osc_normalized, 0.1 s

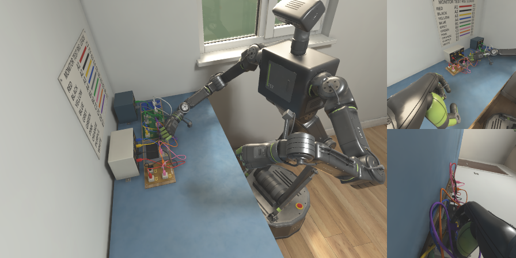R 629 -284 40, 88 -17 -45, 26 95 16, 6, tips 14 32 107, 18 62 110, 7 45 62, -10 44 56, -22 42 51. L 443 256 288, -28 -41 -87, -82 57 -1, 15, tips 17 -26 106, 17 -68 108, 7 -44 74, -10 -40 66, -22 -39 60. Base. Camera 828 679 898, -30 -70 -65, -89 46 -9

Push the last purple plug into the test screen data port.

[0.000, 0.000, 0.000, 0.005, -0.018, 0.000, 1.00, 0.000, 0.000, 0.000, 0.000, 0.000, 0.000, 0.000, 0.000, 0.000, 0.000, 0.000, 0.000, 0.000, 0.000, 0.000, 0.000, 0.000, 0.000, 0.000, 0.000, 0.000, 0.67, 0.000, 0.000, 0.000, 0.000, 0.000, 0.000, 0.000, 0.000, 0.000, 0.000, 0.000, 0.000, 0.000, 0.000, 0.000, 0.000, 0.000, 0.000]
